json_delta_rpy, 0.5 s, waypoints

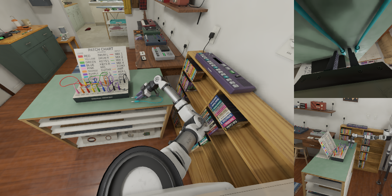R 785 -2 776, 5 72 -70, -100 8 0, 30. Base. Camera 248 -10 1358, 66 -8 -75, -12 -99 0

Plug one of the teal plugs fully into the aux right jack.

{"arm": {"position": {"x": 0.0, "y": 0.1, "z": 5.0}, "rotation": {"roll": 0.0, "pitch": 0.6, "yaw": -0.1}, "grip": 0.00}, "base": {"forward": 0.1, "left": 0.1, "turn_left": 0.0}}
